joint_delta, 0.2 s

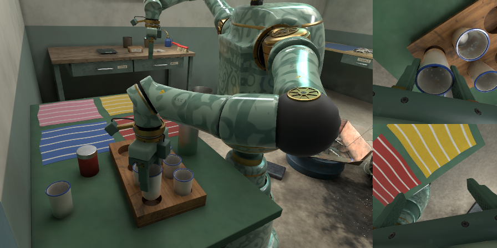R joints -8 122 11 117 -89 81 -173, 405 -388 1062, 5 0 -100, 0 -100 0, 110. L joints 76 72 -82 120 109 -99 54, 395 336 906, -1 -1 -100, -42 -91 1, 51. Torso joints 320. Base. Camera 383 805 1297, -13 -88 -45, -99 11 6

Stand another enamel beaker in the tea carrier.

L494499499499491507498495 B500500500
